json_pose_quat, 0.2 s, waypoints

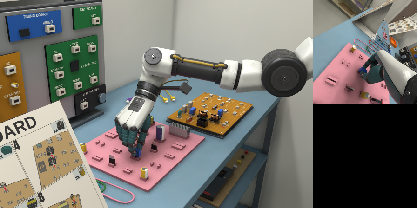R 606 -129 36, 1 3 -100, 37 93 4, 0, tips 15 36 124, 16 58 125, 6 44 68, -10 40 60, -21 41 55. Base. Camera 420 589 489, 17 -90 -40, -98 -20 3
{"arm": {"position": [0.606, -0.129, 0.036], "rotation": [0.003, 0.186, 0.982, 0.018], "gripper": 0.000, "thumb": [0.015, 0.036, 0.124], "index": [0.016, 0.058, 0.125], "middle": [0.006, 0.044, 0.068], "ring": [-0.010, 0.040, 0.060], "little": [-0.021, 0.041, 0.055]}, "base": [0.000, 0.000, 0.000]}

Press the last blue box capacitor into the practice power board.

{"arm": {"position": [0.593, -0.164, 0.088], "rotation": [0.005, 0.263, 0.965, 0.018], "thumb": [0.016, 0.047, 0.120], "index": [0.018, 0.047, 0.121], "middle": [0.006, 0.044, 0.064], "ring": [-0.010, 0.041, 0.057], "little": [-0.021, 0.042, 0.052]}}
